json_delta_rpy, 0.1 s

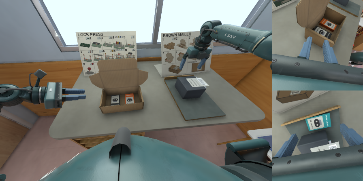R 572 -413 125, 5 -1 -100, -7 -100 1, 108. L 422 207 118, 33 -83 -45, -93 -38 1, 29. Base. Head -7 46. Camera 109 -10 435, 69 -8 -72, -12 -99 0

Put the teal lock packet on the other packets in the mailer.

{"right": {"position": {"x": -3.0, "y": 0.4, "z": -20.0}}}
